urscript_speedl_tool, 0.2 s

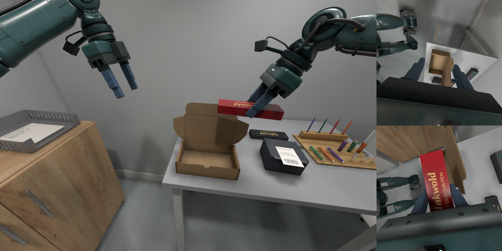R 177 164 363, -47 87 11, 24 1 97, 51. L -181 120 402, 28 96 -4, 15 0 99, 69. Base. Camera 417, 0 52 85, 100 0 0

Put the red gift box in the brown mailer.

speedl(in_tool([-0.002, -0.042, 0.169, 0.04, -0.01, -0.11]), a=5) # right
rq_move(145) # right
speedl(in_tool([0.000, 0.000, 0.000, 0.00, 0.00, 0.00]), a=5) # left
rq_move(95) # left
set_base([0.000, 0.000, 0.00])
